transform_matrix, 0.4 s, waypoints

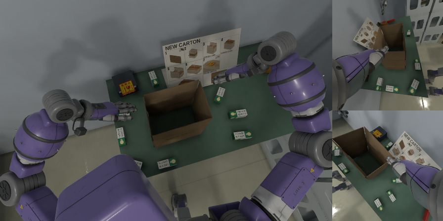R 470 -322 382, -48 -9 -87, 78 41 -47, 29, tips 56 104 75, 26 143 97, 4 153 102, -18 145 98. L 432 136 335, -30 4 -95, -53 82 21, 31, tips 56 -104 74, 27 -145 95, 5 -154 102, -17 -145 98. Base. Camera 222 -23 987, 35 -6 -94, -17 -99 0
right matrix: -0.396 0.780 -0.485 0.470 0.909 0.408 -0.085 -0.322 0.131 -0.474 -0.871 0.382; gripper: 0.029; thumb: 0.056 0.104 0.075; index: 0.026 0.143 0.097; middle: 0.004 0.153 0.102; ring: -0.018 0.145 0.098
left matrix: -0.792 -0.531 -0.302 0.432 -0.568 0.822 0.043 0.136 0.225 0.205 -0.952 0.335; gripper: 0.031; thumb: 0.056 -0.104 0.074; index: 0.027 -0.145 0.095; middle: 0.005 -0.154 0.102; ring: -0.017 -0.145 0.098
base: 0.000 0.000 0.000

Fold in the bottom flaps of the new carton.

right matrix: -0.695 0.636 -0.334 0.467 0.719 0.625 -0.303 -0.344 0.016 -0.451 -0.892 0.297; index: 0.027 0.143 0.097; middle: 0.005 0.153 0.102
left matrix: -0.984 -0.172 -0.047 0.427 -0.177 0.976 0.130 0.150 0.023 0.136 -0.990 0.260; thumb: 0.056 -0.104 0.075; index: 0.027 -0.145 0.096; middle: 0.004 -0.153 0.103; ring: -0.017 -0.144 0.098
